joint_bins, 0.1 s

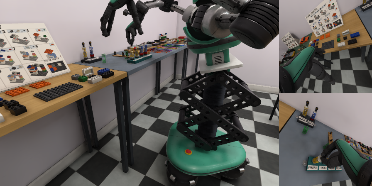R joints 132 25 -105 109 79 -95 115, 519 -50 936, 0 1 -100, 82 -57 0, 3, tips 14 35 124, 23 52 126, 6 54 125, -10 42 56, -22 41 51. L joints 120 114 -68 130 92 -89 27, 362 432 1021, -1 -1 -100, -98 -19 1, 96, tips 15 12 123, 21 -106 124, 4 -106 125, -13 -107 122, -28 -104 102. Torso joints 147. Base. Camera 139 951 1042, 29 -87 -41, -95 -30 -3

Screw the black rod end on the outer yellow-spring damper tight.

135 115 117 112 150 125 151 7 127 125 129 128 130 129 128 130 129 129 127 128 128 128 128 127 128 127 128 127 129 128 255 128 128 128 128 128 128 128 128 128 128 128 128 128 128 128 129 128 128 128
